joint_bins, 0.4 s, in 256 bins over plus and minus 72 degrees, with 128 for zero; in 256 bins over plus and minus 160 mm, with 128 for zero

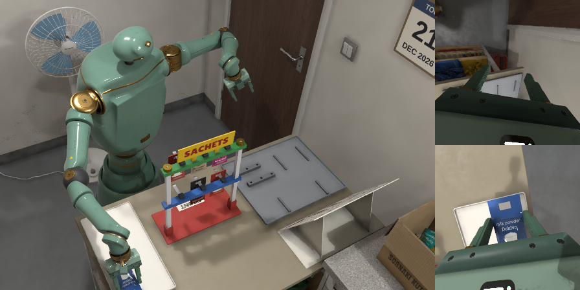R joints 73 47 -52 47 84 -85 -142, 643 -537 70, 33 -12 -94, -33 -94 0, 66. L joints 102 83 -80 135 128 -138 70, 380 415 226, 21 37 -90, 45 78 43, 77. Torso joints 296. Base. Camera 1314 -998 1543, -43 57 -70, 76 65 7

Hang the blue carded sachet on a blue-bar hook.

124 133 128 140 127 129 135 146 128 128 128 128 128 128 128 178 128 128 128 128
